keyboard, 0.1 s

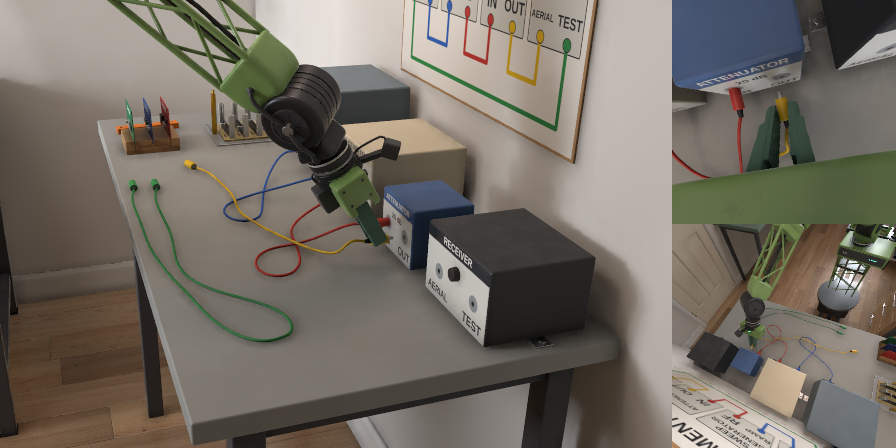R 73 503 1084, 47 87 16, 34 -1 -94, 12. Base. Camera 1344, 1 40 92, 100 -2 0

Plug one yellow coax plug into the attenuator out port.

> d2 x12
